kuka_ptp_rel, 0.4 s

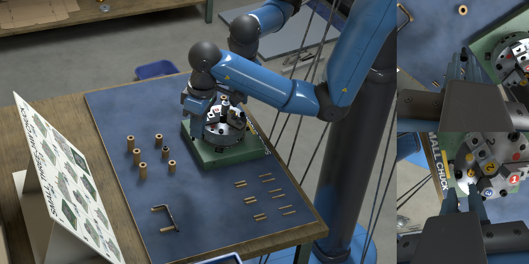R joints -44 -15 127 0 -112 -51, 260 -44 140, 0 -1 -100, 100 9 0, 20. L joints -23 4 112 0 -114 -21, 421 69 166, 3 -2 -100, -70 -71 -1, 11. Torso joints 828. Base. Camera 892 1208 1250, -29 -69 -66, -93 35 4

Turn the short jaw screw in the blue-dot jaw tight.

R: PTP_REL {A1 4.37, A2 1.08, A3 -1.02, A4 0.02, A5 -0.29, A6 -4.36}
L: PTP_REL {A1 0.61, A2 0.31, A3 -0.69, A4 0.24, A5 0.24, A6 -0.50}
L: GRIP(0.0)
SET_base({forward -0.2, left 0.1, turn_left 0.01})
